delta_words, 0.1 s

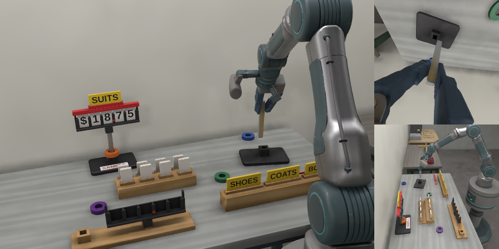R 234 542 1350, -4 88 47, -100 -2 -6, 15. Base. Camera 747, -1 40 92, 100 4 0

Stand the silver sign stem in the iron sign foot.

R right 17 down 21 away 14 tipright 1 close 15 B500500500
